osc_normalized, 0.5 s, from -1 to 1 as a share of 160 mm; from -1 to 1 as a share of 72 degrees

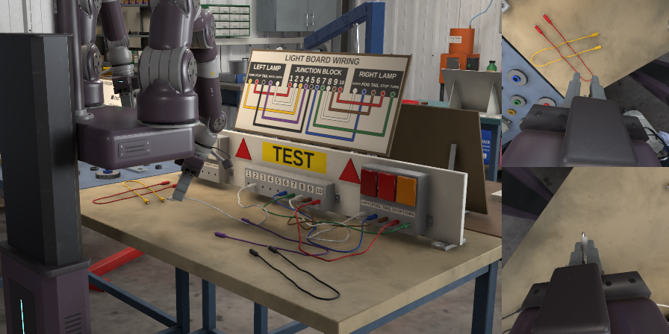R 274 68 83, -31 26 -92, 62 78 1, 11. L 328 374 260, 9 -11 -99, -71 -71 1, 21. Base. Camera -748 -1298 530, 67 71 -21, 73 -69 0

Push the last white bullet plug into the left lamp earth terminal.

[0.004, 0.002, 0.097, 0.000, 0.000, 0.000, 0.99, 0.000, 0.000, 0.000, 0.000, 0.000, 0.000, 0.55, 0.000, 0.000, 0.000]
